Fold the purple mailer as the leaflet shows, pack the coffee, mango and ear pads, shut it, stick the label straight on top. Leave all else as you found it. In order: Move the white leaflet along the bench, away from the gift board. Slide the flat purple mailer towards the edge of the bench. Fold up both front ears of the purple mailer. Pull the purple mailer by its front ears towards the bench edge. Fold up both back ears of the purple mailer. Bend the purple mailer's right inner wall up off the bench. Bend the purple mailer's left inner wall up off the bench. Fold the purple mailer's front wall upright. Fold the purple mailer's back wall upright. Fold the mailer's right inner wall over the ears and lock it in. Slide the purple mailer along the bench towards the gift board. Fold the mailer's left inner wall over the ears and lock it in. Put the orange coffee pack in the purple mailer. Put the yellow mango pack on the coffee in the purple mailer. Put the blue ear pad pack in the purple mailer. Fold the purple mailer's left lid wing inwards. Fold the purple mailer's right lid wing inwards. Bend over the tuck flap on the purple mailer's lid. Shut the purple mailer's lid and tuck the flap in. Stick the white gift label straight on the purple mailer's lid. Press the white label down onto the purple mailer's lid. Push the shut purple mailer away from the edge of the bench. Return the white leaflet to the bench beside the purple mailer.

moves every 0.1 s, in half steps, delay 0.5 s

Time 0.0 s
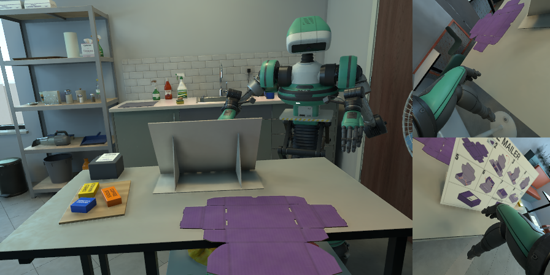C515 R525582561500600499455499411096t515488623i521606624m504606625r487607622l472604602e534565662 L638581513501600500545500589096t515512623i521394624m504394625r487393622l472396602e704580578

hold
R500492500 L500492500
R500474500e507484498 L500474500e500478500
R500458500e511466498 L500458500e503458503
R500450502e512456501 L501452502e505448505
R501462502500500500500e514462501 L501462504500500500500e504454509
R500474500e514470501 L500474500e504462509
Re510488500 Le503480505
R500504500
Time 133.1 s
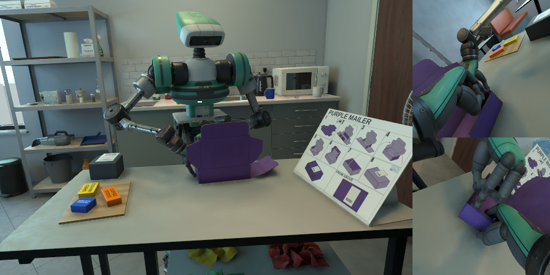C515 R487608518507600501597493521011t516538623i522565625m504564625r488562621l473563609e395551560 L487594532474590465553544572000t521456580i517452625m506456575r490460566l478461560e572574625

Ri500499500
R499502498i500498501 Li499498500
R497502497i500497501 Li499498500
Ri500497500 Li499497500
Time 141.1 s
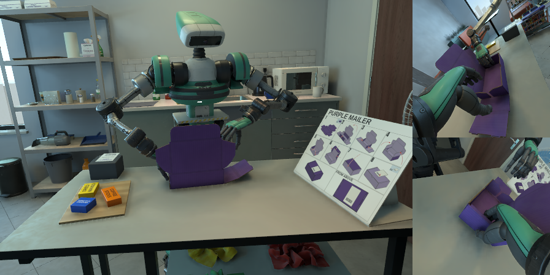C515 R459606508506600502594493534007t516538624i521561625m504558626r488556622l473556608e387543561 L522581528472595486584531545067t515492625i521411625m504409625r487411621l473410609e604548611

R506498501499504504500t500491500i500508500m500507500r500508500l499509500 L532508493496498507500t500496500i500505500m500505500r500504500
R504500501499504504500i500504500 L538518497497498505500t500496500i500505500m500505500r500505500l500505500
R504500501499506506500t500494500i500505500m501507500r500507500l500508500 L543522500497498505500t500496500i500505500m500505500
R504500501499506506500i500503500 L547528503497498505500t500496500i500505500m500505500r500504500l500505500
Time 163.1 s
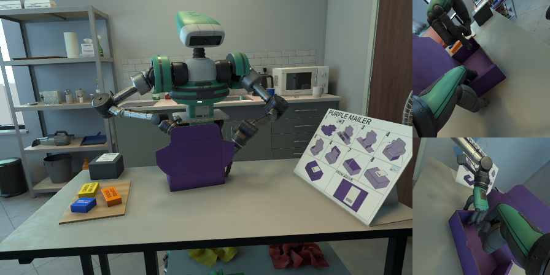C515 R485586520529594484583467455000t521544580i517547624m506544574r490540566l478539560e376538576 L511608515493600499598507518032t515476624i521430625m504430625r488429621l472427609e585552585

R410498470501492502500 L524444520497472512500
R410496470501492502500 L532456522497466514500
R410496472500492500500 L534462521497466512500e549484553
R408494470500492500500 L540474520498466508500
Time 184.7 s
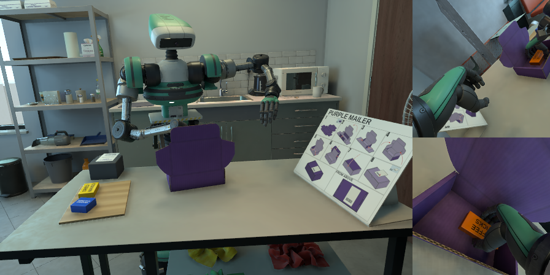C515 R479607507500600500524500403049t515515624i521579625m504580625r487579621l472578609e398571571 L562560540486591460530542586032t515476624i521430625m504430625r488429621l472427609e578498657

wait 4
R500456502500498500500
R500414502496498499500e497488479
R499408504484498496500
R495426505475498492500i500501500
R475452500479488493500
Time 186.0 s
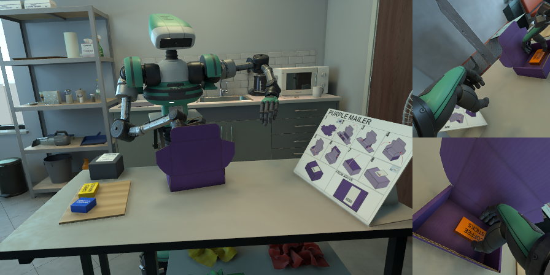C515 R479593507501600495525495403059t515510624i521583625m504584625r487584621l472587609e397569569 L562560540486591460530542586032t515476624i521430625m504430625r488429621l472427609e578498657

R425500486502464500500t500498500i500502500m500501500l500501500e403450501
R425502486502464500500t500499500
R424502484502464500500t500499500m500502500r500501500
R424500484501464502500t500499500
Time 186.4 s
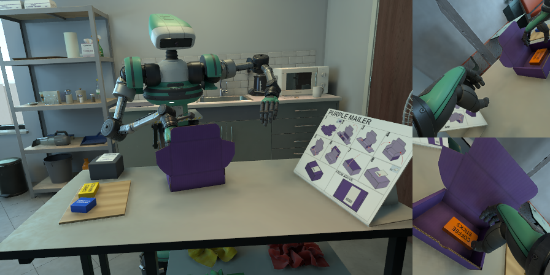C515 R471586506506599485538484409061t515509624i521584625m504585625r487585621l472588609e383567570 L562560540486591460530542586032t515476624i521430625m504430625r488429621l472427609e578498657

R424500484502466500500t500498500i500501500r500502500l500501500
R425502486502466500500
R425502486502464500500i500502500m500501500l500501499
R426500484502464500500t500499500
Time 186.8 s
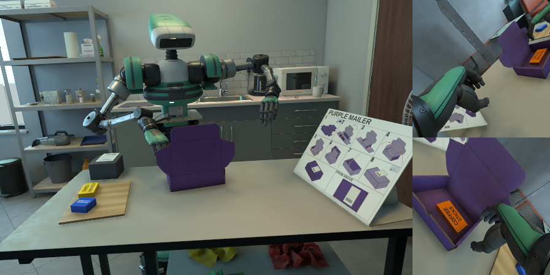C515 R454587503509599487562484423064t515508624i521586625m504586625r487586621l472589609e362557571 L562560540486591460530542586032t515476624i521430625m504430625r488429621l472427609e578498657

R426500484502464500500t500499500m500502500r500501500l500503499
R428500485502464500500t500499500
R427500487502464500500t500498500i500501500r500502500
R428500485501464502500m500501500
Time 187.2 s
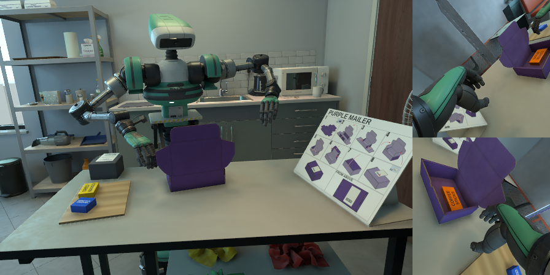C515 R438587499511599490580485442066t515506624i521587625m504587625r487588621l472589609e349544572 L562560540486591460530542586032t515476624i521430625m504430625r488429621l472427609e578498657

R426500484501462502500i500502500m500501500l500501500
R426502484502462500500t500499500
R426502484500464500500t500499500m500502500r500501500l500501499
R425502486500464502500t500499500
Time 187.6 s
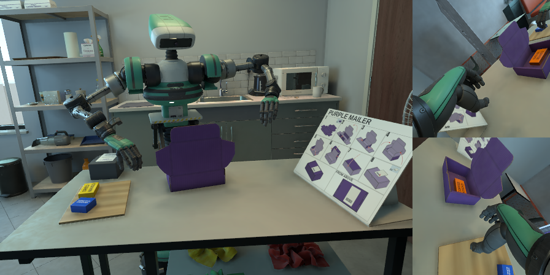C515 R422588496512599494593487465069t515505624i521588625m504589625r487589621l473590609e344537573 L562560540486591460530542586032t515476624i521430625m504430625r488429621l472427609e578498657

R425500486501464504500t500498500i500501500r500502500l500502499
R426502484501464504500l500500501
R431502486501466502500t500499500
R459502492501480502500l499500500
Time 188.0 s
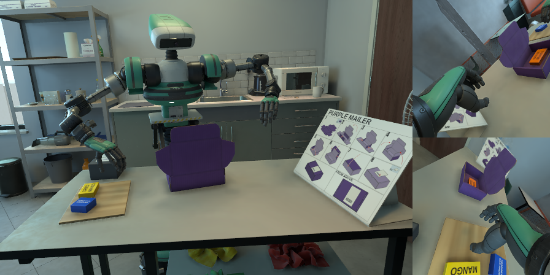C515 R405588493512599498599487491071t515504624i521590625m504590625r487590621l473592608e346537570 L562560540486591460530542586032t515476624i521430625m504430625r488429621l472427609e578498657

R486500497
Rl499503499
hold
hold
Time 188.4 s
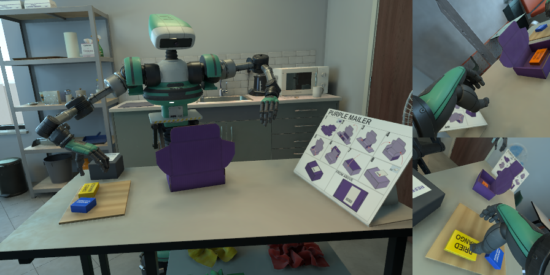C515 R389589489512599501598488518074t515502624i521591625m504591625r487592621l473594607e352537563 L562560540486591460530542586032t515476624i521430625m504430625r488429621l472427609e578498657

hold
R501530504498508510500t500502500i499498500m500499500r500498500l500498501
R502558509496514518500t500507500i499496500m500498500r500497500
R502562511496512516500t500501500i500499500m500499500
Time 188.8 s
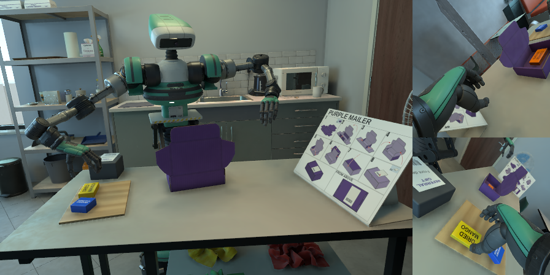C515 R384589488511599503596489526075t515502624i521591625m504591625r487592621l473591608e355537559 L562560540486591460530542586032t515476624i521430625m504430625r488429621l472427609e578498657

R501552506498508510500t500505500i500497500m500497500r500493500l500494501
R500546502t500502500r500497500l500497501
R500538498t500507500i500492500m500493500r500494500l500494500
R500522498t500510500i500489500m500488500r500495500l500495500
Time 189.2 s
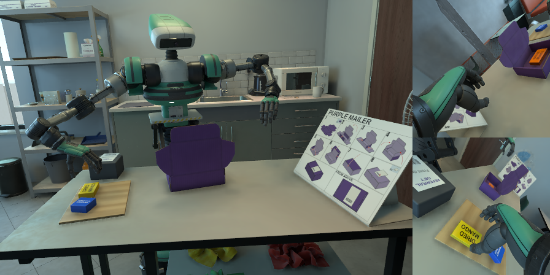C515 R384591488508600502597492524074t515502624i521591625m504591625r487592621l472593608e354537560 L562560540486591460530542586032t515476624i521430625m504430625r488429621l472427609e578498657

R500506500t500502500i500499500m500499500
Rt500505500i500498500m500501500r500496500l500496500
Rt501507499i500498500m500501500
Rt501508499i500495500m500498500r500496500l500497500
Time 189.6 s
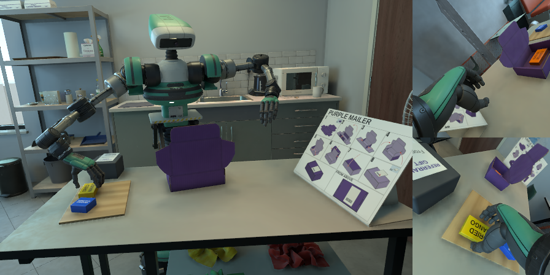C515 R384604490500600500598500518065t515507624i521587625m504588625r487586621l472588609e354540563 L562560540486591460530542586032t515476624i521430625m504430625r488429621l472427609e578498657

Rt500508499i500495500m500497500r501499500l500498500
Ri500494500m500497500r501499500l500498500
Rt499508499l500498500
Ri500494499
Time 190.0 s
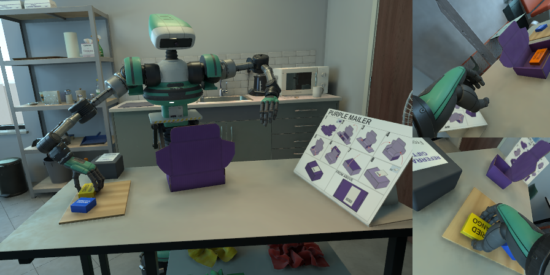C515 R384606490500600500598500518055t515513625i521581625m504583625r487581621l472582609e355541562 L562560540486591460530542586032t515476624i521430625m504430625r488429621l472427609e578498657

Rr500498500
hold
hold
R502456500e483478504
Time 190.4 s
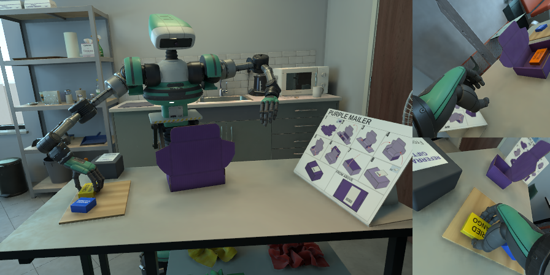C515 R384606490500600500598500518051t516514624i521580626m504581625r488580622l473579609e355541562 L562560540486591460530542586032t515476624i521430625m504430625r488429621l472427609e578498657

R508418502500504500500
R534432506498516500500
R565472513499528498500
R579490515497536495500
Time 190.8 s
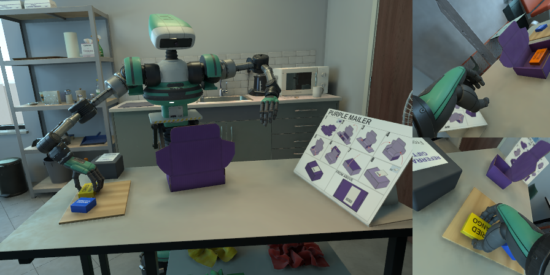C515 R384607490500600500598500518051t515514624i521580625m504581625r488580622l473577609e355541562 L562560540486591460530542586032t515476624i521430625m504430625r488429621l472427609e578498657

R579492515497536495500
R579492515497536495500
R581492515497536495500
R581490515497536495500
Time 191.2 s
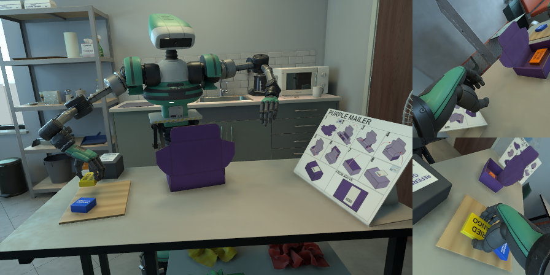C515 R389595491500600499600500510051t515514624i521580625m504581625r488580622l473577609e350537565 L562559540486591460530542586032t515476624i521430625m504430625r488429621l472427609e578498657

R578492517497536495500
R578492517497536495500
R579492515497536495500
R579492515497536495500
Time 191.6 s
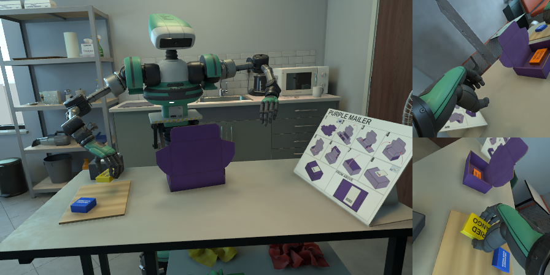C515 R406593494502600497598497483051t515514624i521580625m504581625r488580622l473577609e345537571 L562560540486591460530542586032t515476624i521430625m504430625r488429621l472427609e578498657

R579492515497536495500
R581492515497536495500
R581492515497536497500
R579490515497538497500
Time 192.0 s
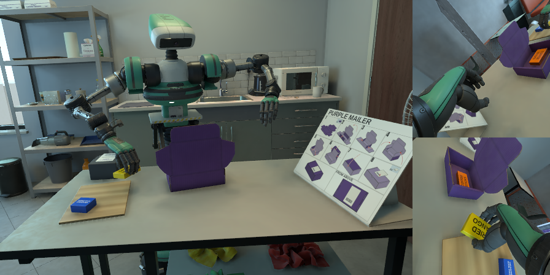C515 R423591497504600494590494457051t515514624i521580625m504581625r488580622l473577609e345537572 L562560540486591460530542586032t515476624i521430625m504430625r488429621l472427609e578498657

R579490515497538497500t501509500i500495500
R579490513497536497500
R579492513495536497500
R579492515495536497500
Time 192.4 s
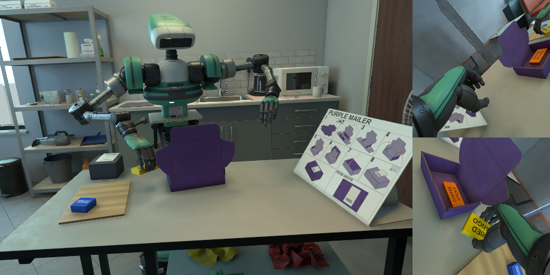C515 R441589500506599491576490435051t515514624i521580625m504581625r488580622l473577609e350545571 L562560540486591460530542586032t515476624i521430625m504430625r488429621l472427609e578498657

R579492515497536495500
R579492513497536497500
R575492514497532497500e595520492
R547492509497520497500e557508493
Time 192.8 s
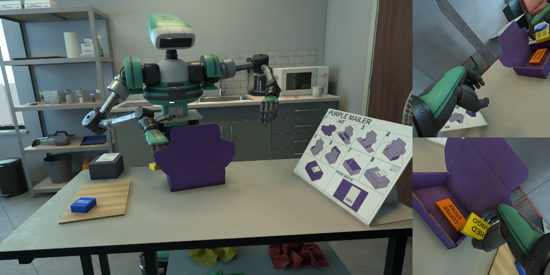C515 R458587503505599487555487417051t516514625i521580625m504581625r488580622l473577609e365558569 L562560540486591460530542586032t515476624i521430625m504430625r488429621l472427609e578498657

hold
hold
hold
hold
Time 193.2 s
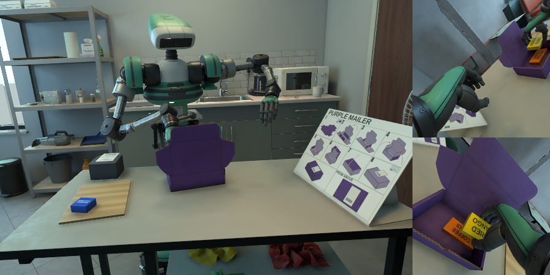C515 R475586506505599484530483406051t516514625i521580626m504581625r488580622l473577609e386567568 L562560540486591460530542586032t515476624i521430625m504430625r488429621l472427609e578498657

hold
R500512498515500506500
R501526496529500509500
R501542496525498506500
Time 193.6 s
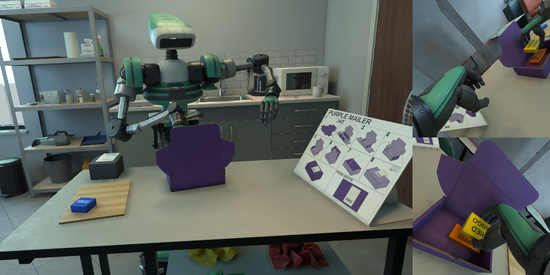C515 R479585507505598483524482405051t516514625i521580626m504581625r488580622l473577609e393568567 L562560540486591460530542586032t515476624i521430625m504430625r488429621l472427609e578498657

R501552496516498504500t499508499m501498500
R500554500
R500546502
R500530502
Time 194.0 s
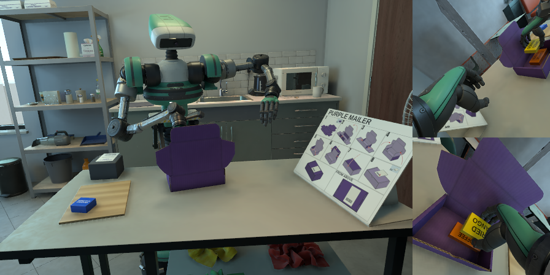C515 R479587507502599490525490404051t516514625i521580626m504581625r488580622l473577609e394568567 L562560540486591460530542586032t515476624i521430625m504430625r488429621l472427609e578498657

R498516500t500507499i500496499m500499499
R500506500t500502500i500499500m500499500r500499500
Rt500499500i500501500m500501500r500501500l500501500
Ri500502500m500502500r500502500l500502500
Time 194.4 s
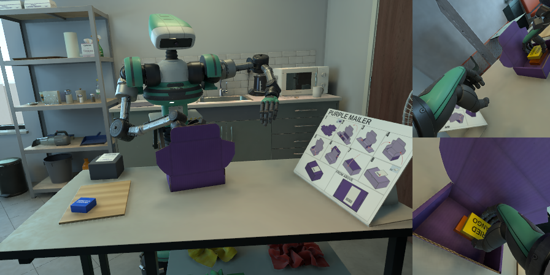C515 R479598507499600500526501403051t515514625i521580626m505581625r488580622l473577609e397568567 L562560540486591460530542586032t515476624i521430625m504430625r488429621l472427609e578498657

Rt500499500i500502500m500503500r500503500l500503500
Rt500498500i500503500m500503500r500503500
Rt500494500i500505500m500505500r500505500l500507500
Rt500494500i500505500r500505500l500509500
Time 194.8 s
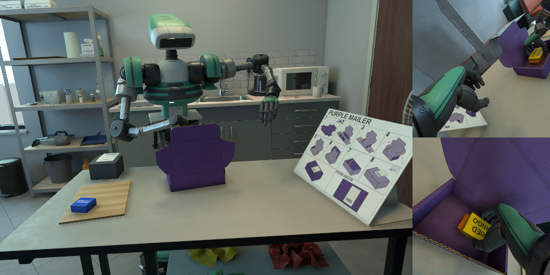C515 R479601507500600500526500403052t515513625i521580625m505581625r488580622l473577609e397569568 L562559540486591460530542586032t515476624i521430625m504430625r488429621l472427609e578498657

hold
Rm499502500
Rl500501500
Rm499502500
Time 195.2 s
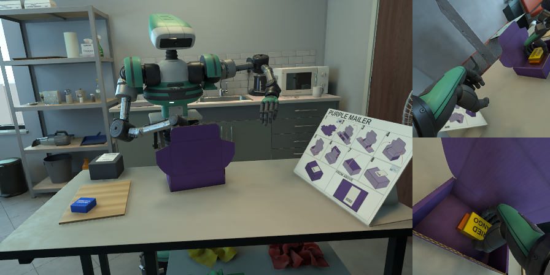C515 R479601507500600500526500403058t515511625i521583625m505584625r488583622l473581609e397569568 L562560540486591460530542586032t515476624i521430625m504430625r488429621l472427609e578498657

hold
hold
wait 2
R498456500
R498418500496502499500
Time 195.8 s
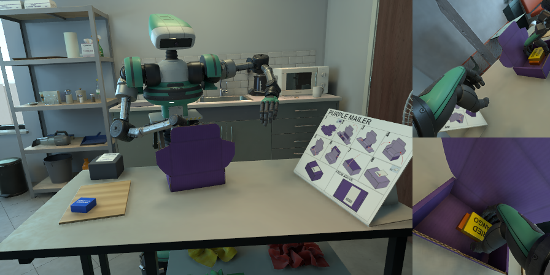C515 R479601507500600500526500403067t515506625i521587625m504588625r487588622l473589609e397569568 L562560540486591460530542586032t515476624i521430625m504430625r488429621l472427609e578498657

R498424501485502494500m500499500e491490487
R493456502475500494500
R466474496477502494500
R435484487486506497500
R413490477496508499500
R402492472502508500500
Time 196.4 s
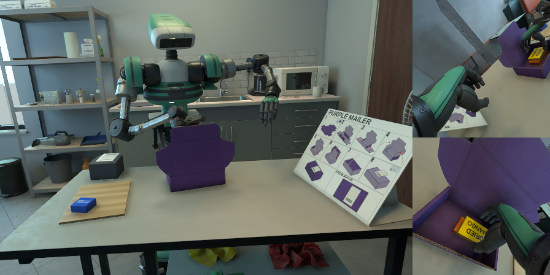C515 R479591507501600497525497403067t515506625i521587625m503588625r487588622l473589609e397568566 L562560540486591460530542586032t515476624i521430625m504430625r488429621l472427609e578498657

R398492471502508500500
R398490471502508500500e425474513
R401492466502510500500e432470510
R405496459502510500500t500499500i500501500m500501500r500502500l500502499e442472511
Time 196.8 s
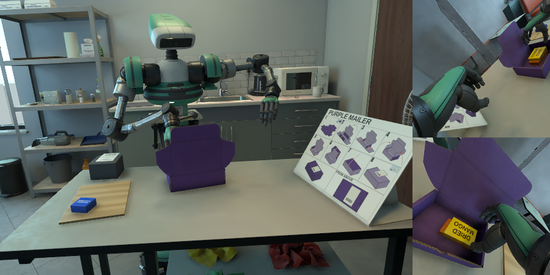C515 R469585505504599483522483404067t515506625i521587625m504587625r487588622l473589609e388567568 L562560540486591460530542586032t515476624i521430625m504430625r488429621l472427609e578498657

R410502448502512500500e457476506
R414506436502514500500t500498500i500502500m500502500r500502500l500503499e472478497
R418506431502514500500l499504499
R418506431502514500500t500498500i500503500m500503500r500502500l499505498
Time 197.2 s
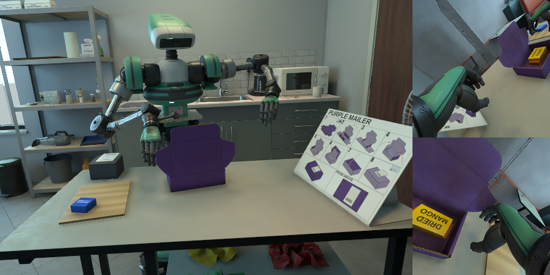C515 R447584498503599485516484403067t515506625i521587625m504587625r487588622l473589609e372563571 L562560540486591460530542586032t515476624i521430625m504430625r488429621l472427609e578498657

R420506431502514500500
R417506433502514500500t500498500i500502500m501502500r500502500
R417506433502514500500t500498500r500502500l499503499
R418508431500514500500t500497500i500502500m500502500r500502500l499505498
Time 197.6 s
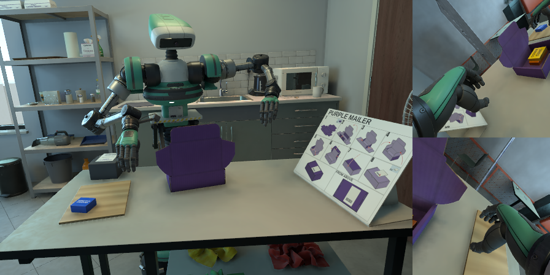C515 R428584486501599486507486401070t515504625i521589625m504589625r487590622l473590609e362558572 L562560540486591460530542586032t515476624i521430625m504430625r488429621l472427609e578498657

R420508431500514500500r500502500
R425506437502512500500
R454502462500508500500
R484500488
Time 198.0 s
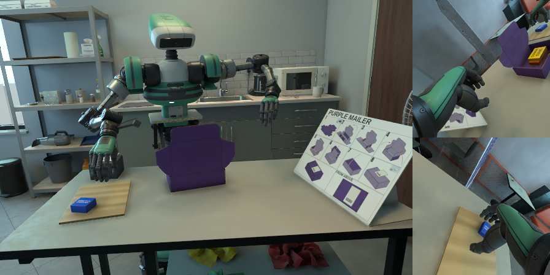C515 R410586471500599489497489401074t515503625i521591625m504591625r487592622l473590609e360554570 L562560540486591460530542586032t515476624i521430625m504430625r488429621l472427609e578498657

hold
hold
hold
hold
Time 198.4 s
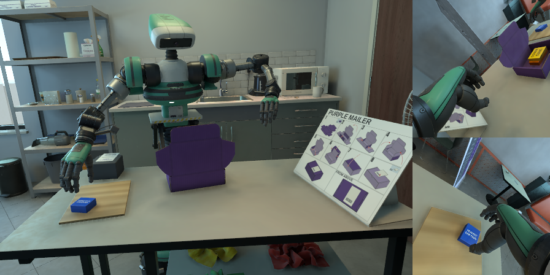C515 R394588457499600490488490401078t515500625i521593625m504593625r487594622l473592608e362551564 L562560540486591460530542586032t515476624i521430625m504430625r488429621l472427609e578498657

R504530499510504500500r500498500l499501500
R508556500519508498500t500504500i499497500m500498500r500497500l499500500
R511562498515508497500t500501500i500498500r500499500
R506556499508506500500t500501500i500499500m500499500r500496500l500497501
